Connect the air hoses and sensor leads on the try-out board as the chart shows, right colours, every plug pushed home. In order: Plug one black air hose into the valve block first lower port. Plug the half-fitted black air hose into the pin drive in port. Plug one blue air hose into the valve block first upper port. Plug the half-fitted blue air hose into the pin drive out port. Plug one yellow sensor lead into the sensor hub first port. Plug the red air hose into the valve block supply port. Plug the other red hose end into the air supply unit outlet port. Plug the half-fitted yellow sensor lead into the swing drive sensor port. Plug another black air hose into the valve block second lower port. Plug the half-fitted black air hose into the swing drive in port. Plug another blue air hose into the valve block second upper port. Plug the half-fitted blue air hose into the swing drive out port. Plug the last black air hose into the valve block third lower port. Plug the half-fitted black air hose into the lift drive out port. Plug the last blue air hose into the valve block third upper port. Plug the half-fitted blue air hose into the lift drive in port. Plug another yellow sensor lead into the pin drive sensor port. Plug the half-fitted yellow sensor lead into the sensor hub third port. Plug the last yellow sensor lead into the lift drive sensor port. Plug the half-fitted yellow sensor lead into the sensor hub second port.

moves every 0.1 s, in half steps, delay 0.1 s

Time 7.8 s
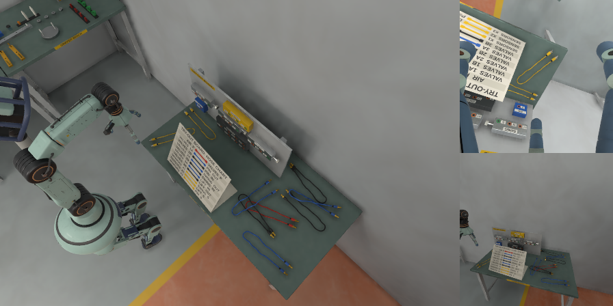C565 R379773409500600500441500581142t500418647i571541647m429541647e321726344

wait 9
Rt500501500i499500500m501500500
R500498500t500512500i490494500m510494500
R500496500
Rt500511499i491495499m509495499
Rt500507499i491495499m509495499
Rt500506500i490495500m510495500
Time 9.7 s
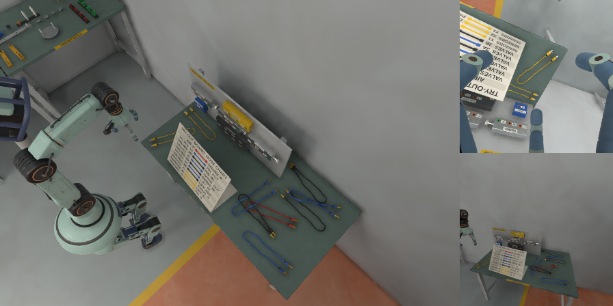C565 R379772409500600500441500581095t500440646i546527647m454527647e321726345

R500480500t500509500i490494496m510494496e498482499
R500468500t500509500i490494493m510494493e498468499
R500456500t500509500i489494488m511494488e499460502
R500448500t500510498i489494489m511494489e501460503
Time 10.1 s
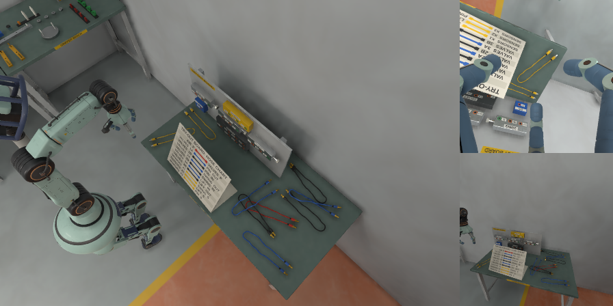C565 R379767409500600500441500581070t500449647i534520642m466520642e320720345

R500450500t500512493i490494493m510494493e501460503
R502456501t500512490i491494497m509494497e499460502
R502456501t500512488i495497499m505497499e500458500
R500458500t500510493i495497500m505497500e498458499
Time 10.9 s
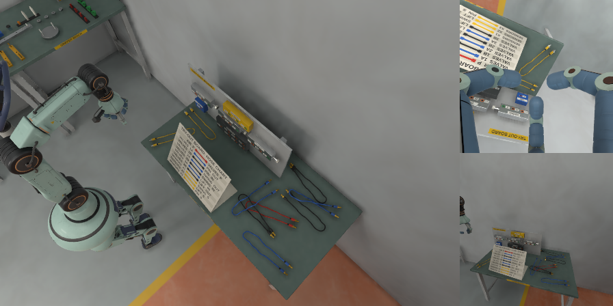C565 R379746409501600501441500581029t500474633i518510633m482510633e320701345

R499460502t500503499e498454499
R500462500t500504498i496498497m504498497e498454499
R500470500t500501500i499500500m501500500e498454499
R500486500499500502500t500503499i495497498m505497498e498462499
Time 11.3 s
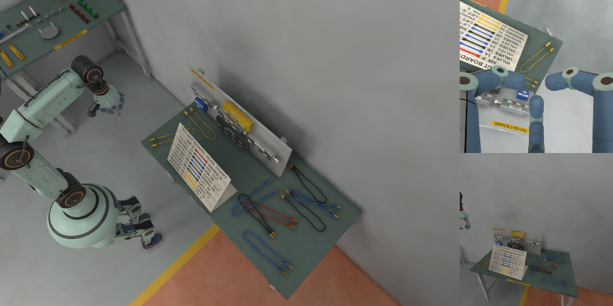C565 R379738409501600501441500581022t500479631i516509631m484509631e320691345

Rt500501501i502501501m498501501
Ri502501501m498501501
hold
hold
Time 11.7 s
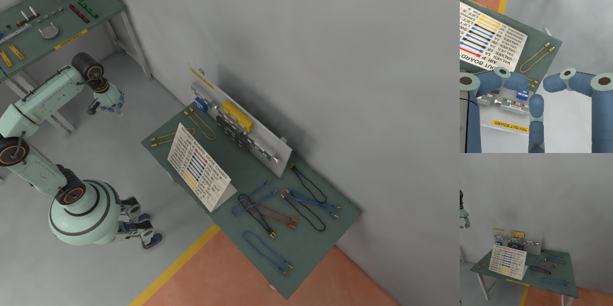C565 R379737409500600500441500581022t500480632i516509632m484509632e320689345

hold
R504500502 E495505
E477525
E453549
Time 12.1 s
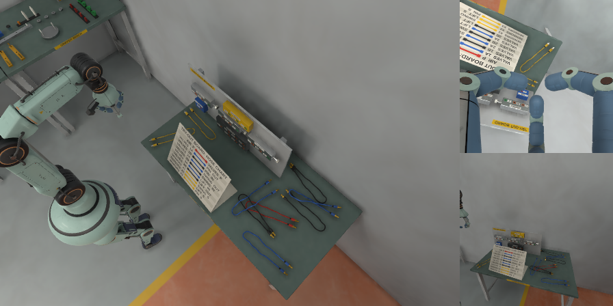C565 R379737409500600500441500581023t500480632i517510632m483510632e320689345

E439565
E445558
hold
hold
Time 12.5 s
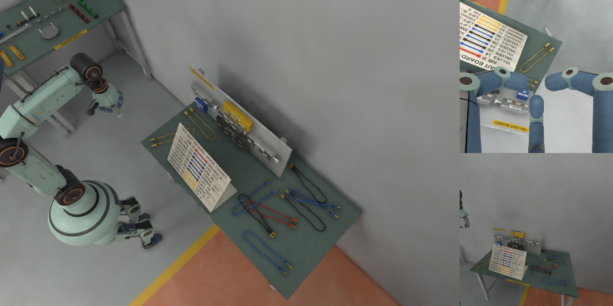C565 R379737409500600500441500581023t500480632i517510632m483510632e320689345

hold
hold
hold
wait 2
B500499500
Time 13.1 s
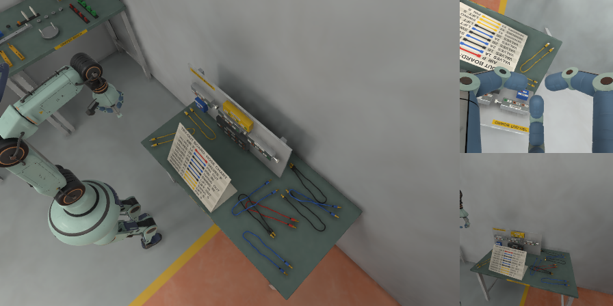C565 R379737409500600500441500581023t500480632i517510632m483510632e320689345

B502496501
B505492503
B508487504
B510482505
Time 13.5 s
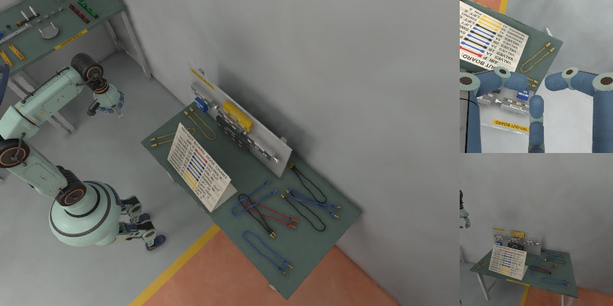C565 R381737408501600500440500580023t500480632i517510632m483510632e323689343

B512478507
B514475508
B516472509
B517469510
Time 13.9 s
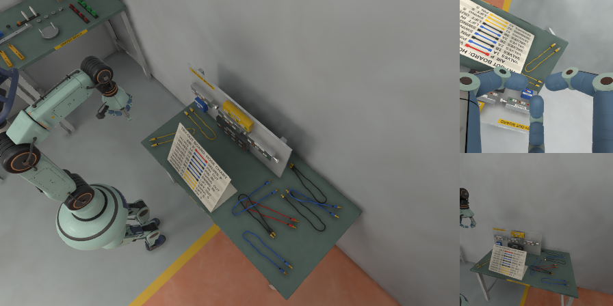C565 R391737404501600500439500579023t500480632i517510632m483510632e334689338

B519467511
B520465511
B521464512
B521463512
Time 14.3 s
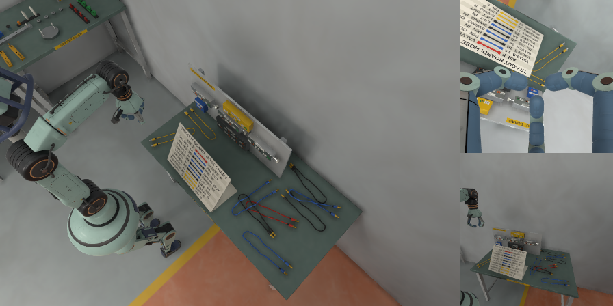C565 R407737399501600500435500576023t500480632i517510632m483510632e351689332

R500500500 B521463512
B521463512
B521464511
B519465511
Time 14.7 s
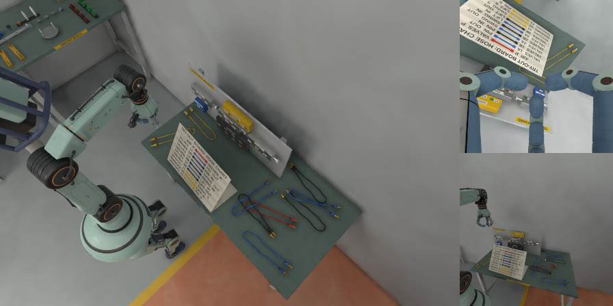C565 R420737395501600500433500574023t500480632i517510632m483510632e368689326

B518468510
B516471509
B514475508
B512479507
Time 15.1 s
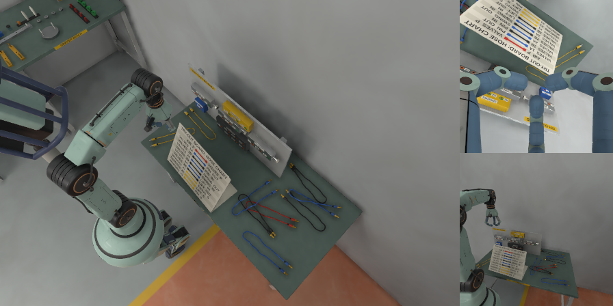C565 R432737392500600501431500572023t500480632i517510632m483510632e382689321

B510482506
B508486504
B506490503
hold
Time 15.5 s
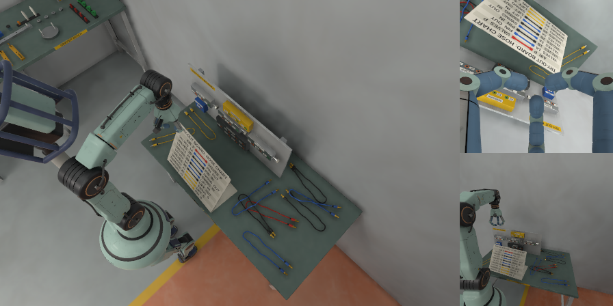C565 R439737390500600501430500571023t500480632i517510632m483510632e389689319

hold
hold
hold
hold
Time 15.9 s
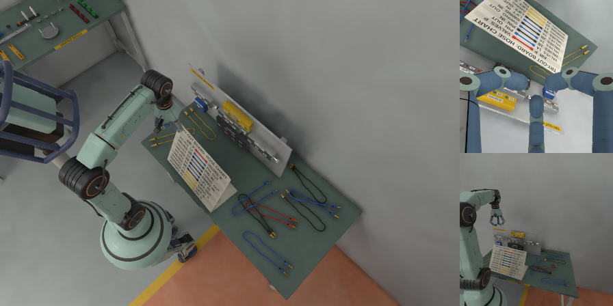C565 R438737391501600500430500571023t500480632i517510632m483510632e389689319

hold
hold
hold
R509518507498506501500t500493500i507504500m493504500
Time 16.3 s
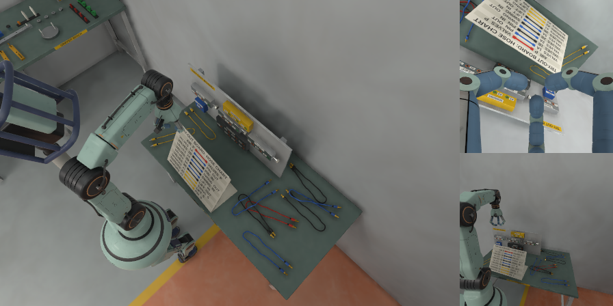C565 R438737391500600501430500571023t500480632i517510632m483510632e389689319

R519540514495512503500t500492500i508504500m492504500
R529562521495520505500
R534576526495526505500
R537584529493530504500
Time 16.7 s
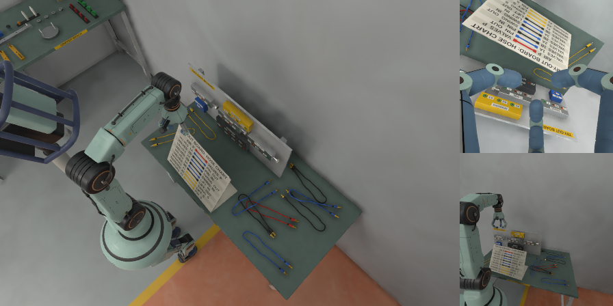C565 R444749394497600497441501580039t500473632i524514632m476514632e394690326

R539588530493532504500
R541588530493530504500
R541590530491528504500
R542588528491526502500
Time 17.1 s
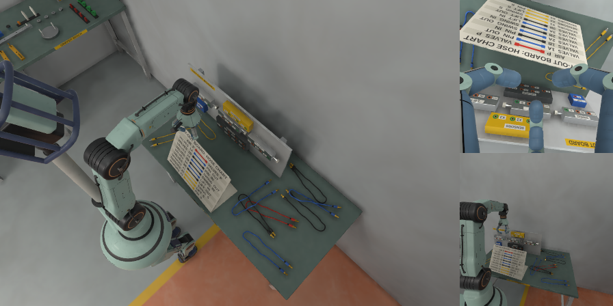C565 R452769401492599491460505592040t500472632i525514632m475514632e404693338

R542588528494524500500
R540590528494522500500
R540590528492522500500
R541590530492524500500
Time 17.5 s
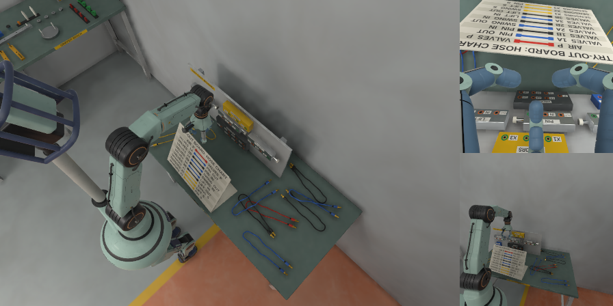C565 R461788407489598486477511597040t500472632i525514632m475514632e415701351

R543590531494526498500
R543588531497528497500
R541586530497532497500
R539590530495540496500
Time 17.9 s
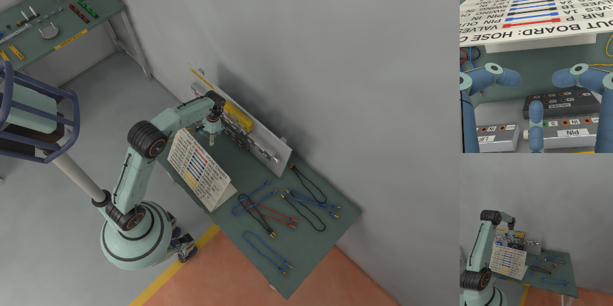C565 R471811414486598484503516599040t500472632i525514632m475514632e426712362

R536592527495544496500
R531596523495548496500
R523598515495550496500
R511600505493552496500
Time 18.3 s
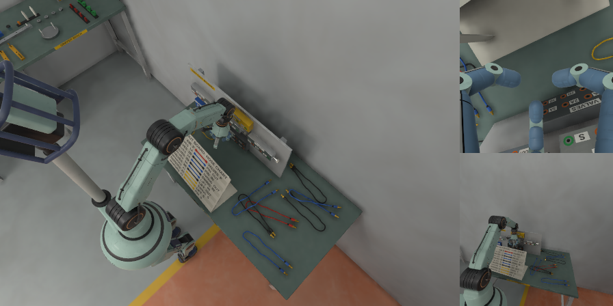C565 R477832418482597485538521590040t500472632i525514632m475514632e436726371

R501602496493554496500
R489598487491550495500
R481598478488546497500
R476592475490538499500
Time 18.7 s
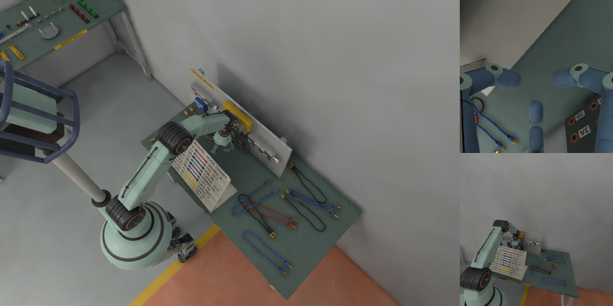C565 R475851416479596485566526571040t500472632i525514632m475514632e441736375

R476582475492526500500
R481570478492514498500
R486558484
R489542489498498499500
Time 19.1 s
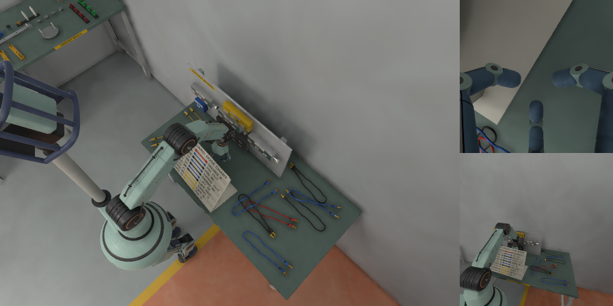C565 R471867411477596482574529560040t500472632i525514632m475514632e444743378

R494528492498496499500
R499514498
hold
hold
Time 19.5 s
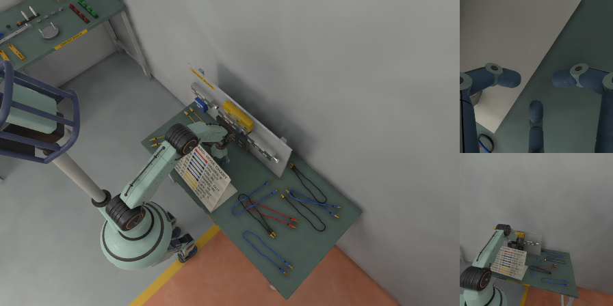C565 R470871410478596481573529561040t500472632i525514632m475514632e444745379

hold
R497518497
R493534494
R495534496
R500526500
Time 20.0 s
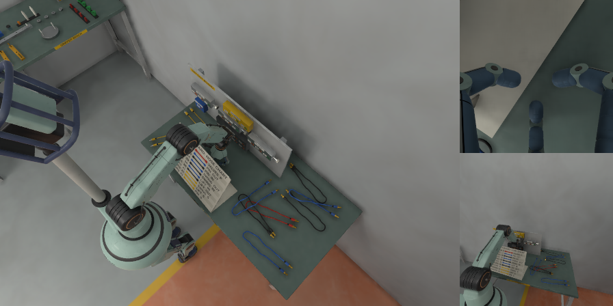C565 R469876409478596481573529561040t500472632i525514632m475514632e445749380

R500522500
R500516500
R500510500
hold
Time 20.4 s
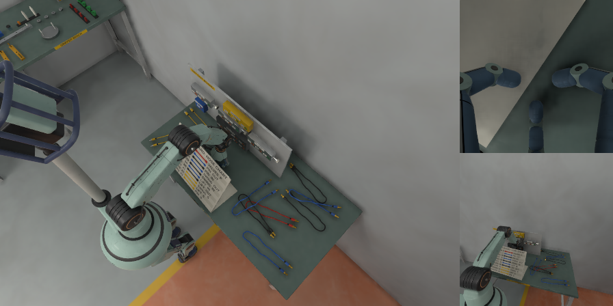C565 R469880409478596481573529561040t500472632i525514632m475514632e446751381

hold
hold
R493506496500498500500
R487512494
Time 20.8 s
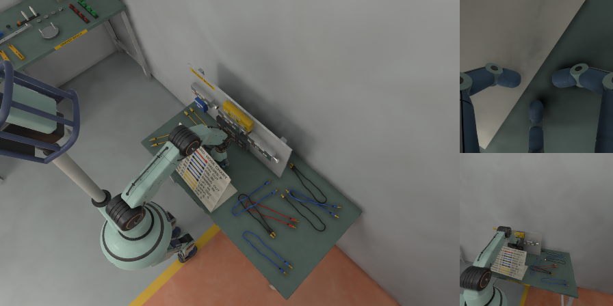C565 R468881408478596481573529562040t500472632i525514632m475514632e446751381

R491510495
hold
hold
R495500496i500500501m500500501
R491496493
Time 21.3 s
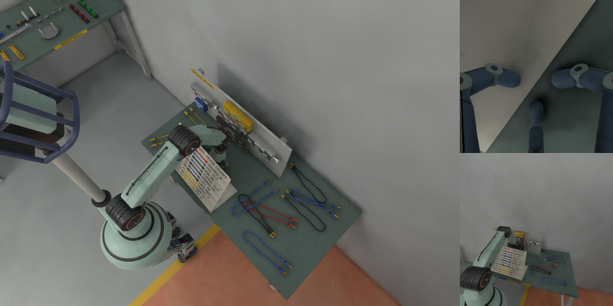C565 R468881408478596481573529562039t500472632i524514632m476514632e445751381

R490496493i500500501
R488498490
R485500487
R482500484
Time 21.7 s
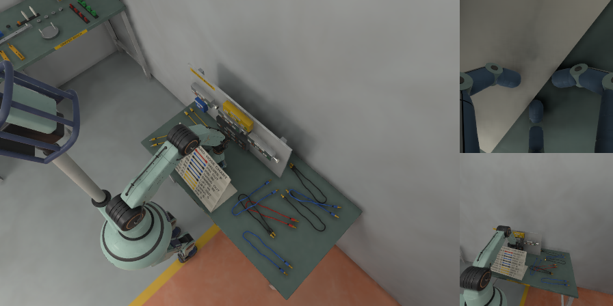C565 R465880406478596481573529562040t500472632i524514632m476514633e445749380

R476500481
R475500478
R471502477
R471502477
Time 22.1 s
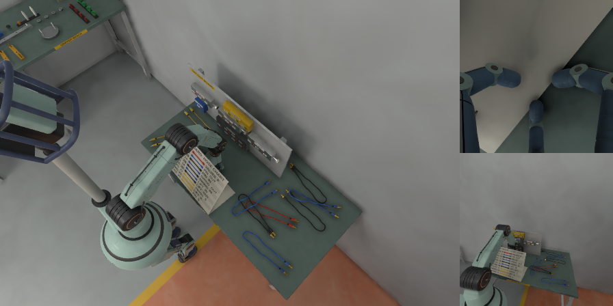C565 R460880402478596481573529562039t500472632i524514632m476514633e443745380

R472502475i501500500
R474502476
R476502481
R482500484i501500501
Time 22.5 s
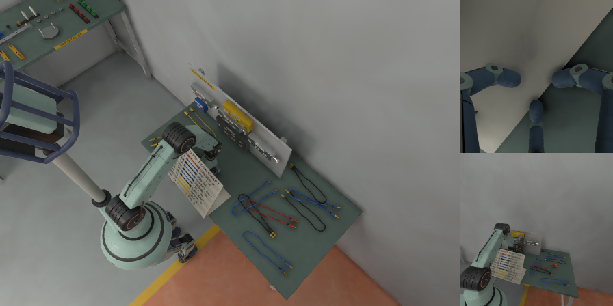C565 R454880397478596481573529562039t500472632i524514632m476514632e442742379

R488500490
hold
hold
R495502496
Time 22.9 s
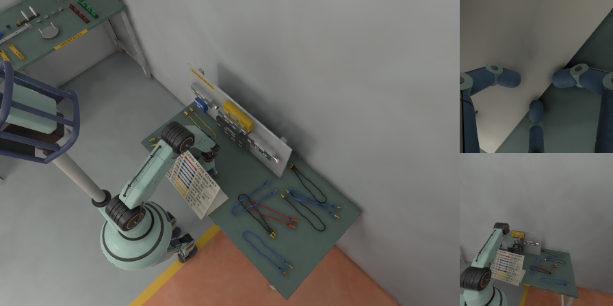C565 R452880396478596481573529562040t500472632i524514632m476514632e441741379

R492502492m500501500
R491502493
R499500498t500505500i496498500m504498500
R510494507
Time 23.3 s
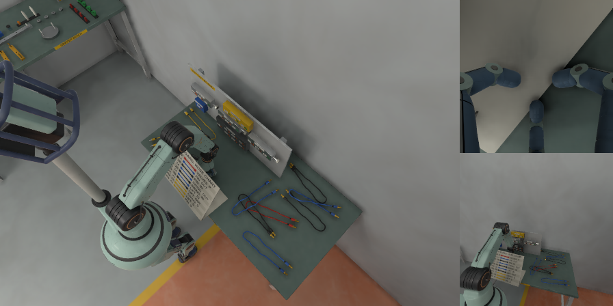C565 R451880395478596481573529562038t500473632i524514632m476514632e441740379

R520482516i496497500m504497500
R528460525t500503500i496497500m504497500
R532444528i496498500m504498500
R522458519t500503500m503498500
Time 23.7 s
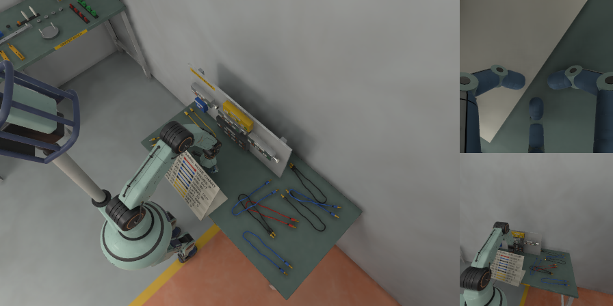C565 R458871400478596481573529562026t500478632i518510632m482510632e441737377

Rt500499500
Rt500502498i495497497m505497497
Rt500501500i498499499m502499499
R500500500502502501500t500505498i494496496m506496496
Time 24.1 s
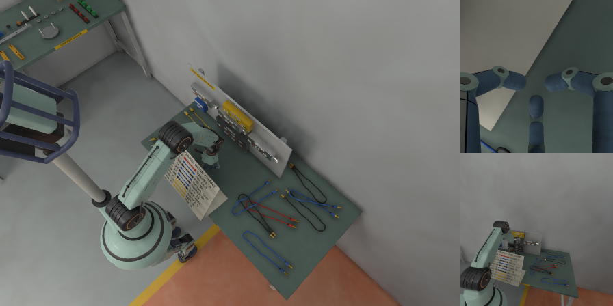C565 R458870400478596481573529562020t500480631i515509631m485508631e440737377

R500498500503512503500t500500501i500500501m500500501
R500496500505524505500t500500501i503501502m497502502
R500496500506538508500
R502496499505546512500
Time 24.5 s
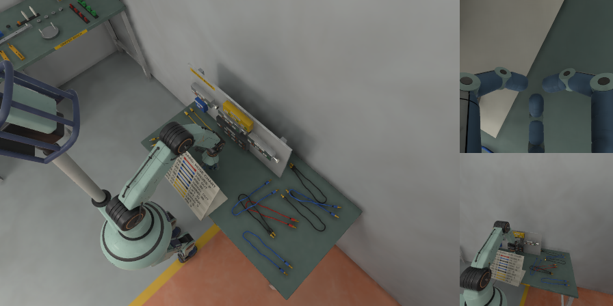C565 R458870401470595490583531546022t500481632i516509632m484509632e443736374

R504496501506548514500
R503500503506548516500
R502502501504542516500
R502502501505532512500
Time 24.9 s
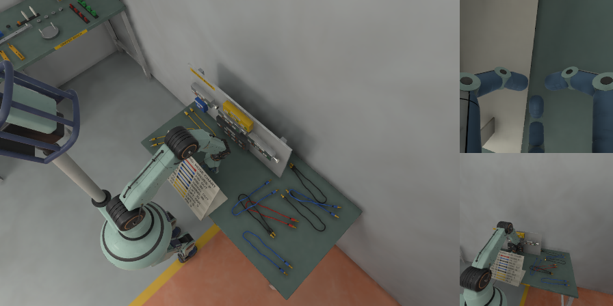C565 R458870401459591505590539518023t500481632i517509632m483510632e448737370

R502502501504522509500
R502502501502516507500
hold
hold
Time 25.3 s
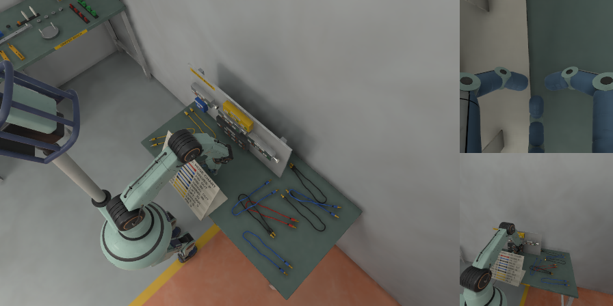C565 R458870401456589510590543510023t500481632i517509632m483510632e450738368

hold
B501498500
B502494500
B504489500
B506485500
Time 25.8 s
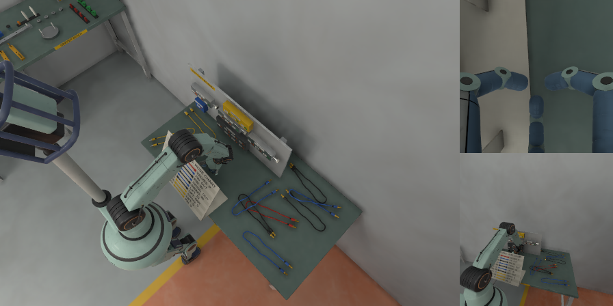C565 R459870401457589510590543510023t500481632i517509632m483510632e452738367

B508481500
B510477500
B511474499
B512471499
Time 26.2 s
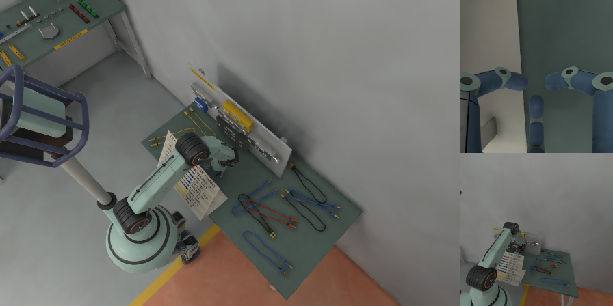C565 R468870397457589510590543510023t500481632i517509632m483510632e462738363

B513468500
B514466500
B515465499
B515463499
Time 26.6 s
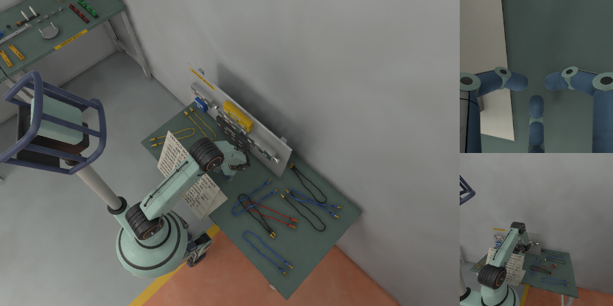C565 R485870390456589511590543510023t500481632i517509632m483510632e477738356

B515463500
B515462500
B516462500
B515464499
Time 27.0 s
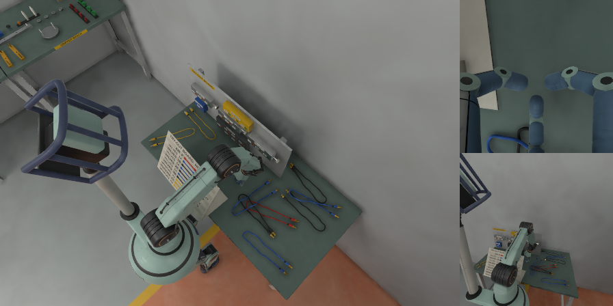C565 R499870383456589511590543510023t500481632i517509632m483510632e493738349

B515465499
B514467500
B513469500
B511472500
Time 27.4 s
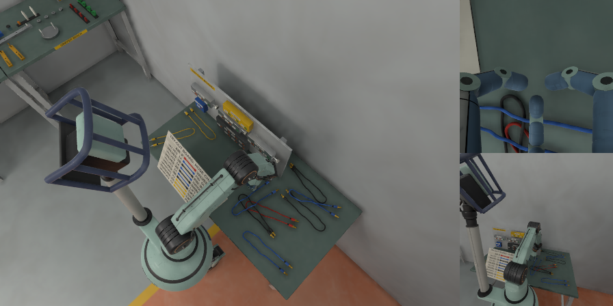C565 R514870377456589511590543510023t500481632i517509632m483510632e507738343

B510475500
B509479500
B507483499
B505487499
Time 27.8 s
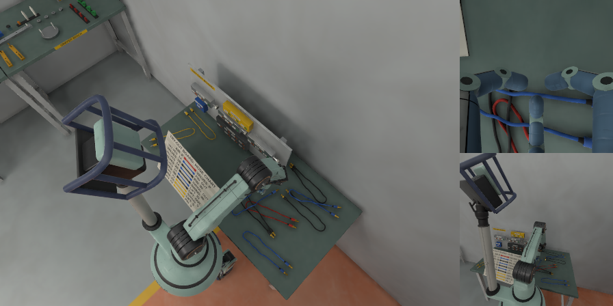C565 R526870372456589511590543509023t500481632i517509632m483510632e517738339

B503491500
hold
hold
hold
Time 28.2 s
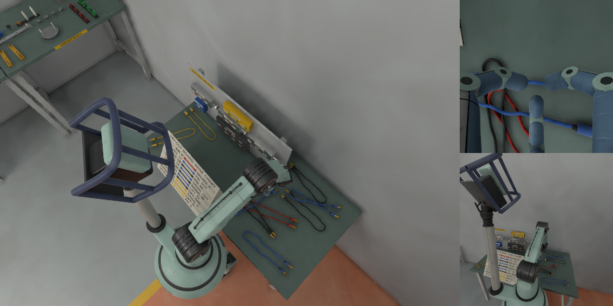C565 R528870371456589511590543509023t500481632i517509632m483510632e519738337

hold
hold
R504500499
R518494495503508497500
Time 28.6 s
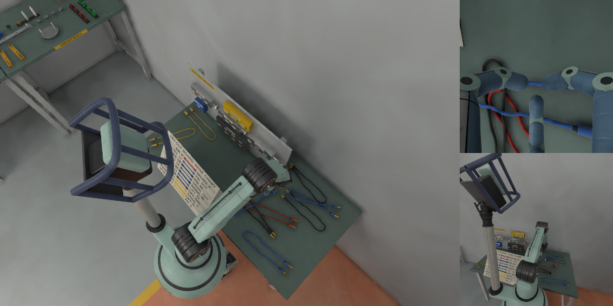C565 R528870371456589511590543509023t500481632i517509632m483510632e519738337

R537490487507514491500
R560490477512514487500
R574492473514516485500
R574496481508536492500
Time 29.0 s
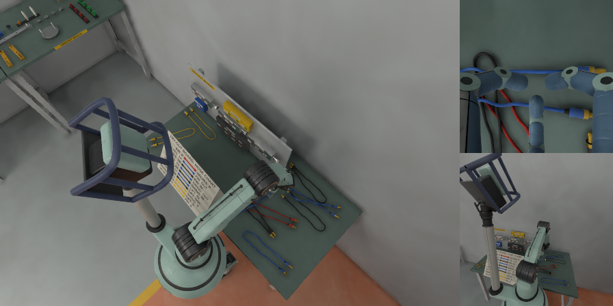C565 R540868367466591522594535502023t500481632i517509632m483510632e522735330

R566500493502558499500
R555500505498568506500
R551500510497572510500
R546500513498570514500
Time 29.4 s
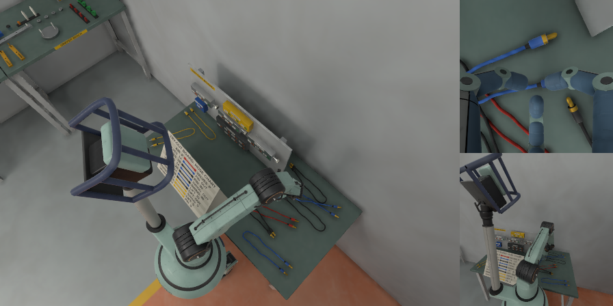C565 R552868367475591534586537465023t500481632i517509632m483510632e526736325

R546500515500570516500
R547500517502570517500
R549500520502570517500
R553500527503570518500
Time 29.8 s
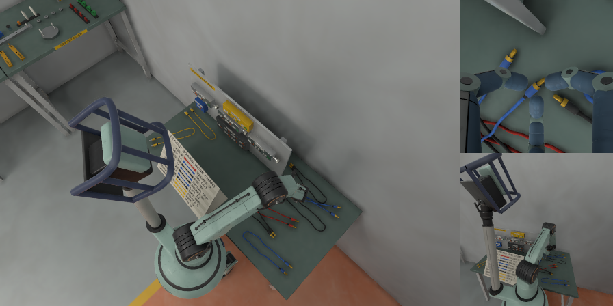C565 R564868372487588546545546424023t500481632i517509632m483510632e528739324

R556500536506568516500
R560500552507560512500
R562502567509550507500
R556510574508534500500
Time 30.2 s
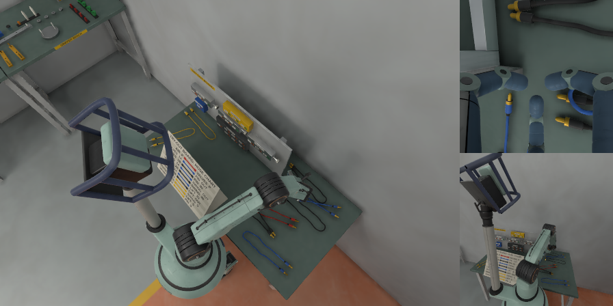C565 R575868381499585552507552415023t500481632i517509632m483510632e530744327

R546516575506518493500
R529522566505512495500
R517526552506514502500
R509524536505512504500
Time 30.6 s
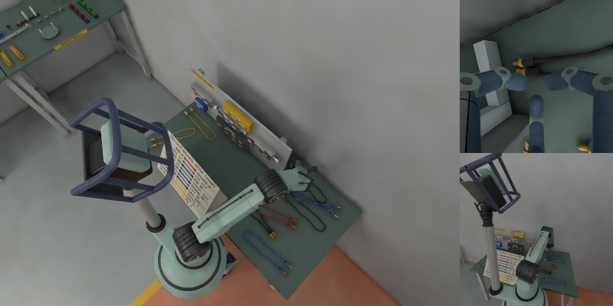C565 R584872396508583556492556418023t500481632i517509632m483510632e530754333

R502518523503510503500
R501508513
R499504504502502501500
hold
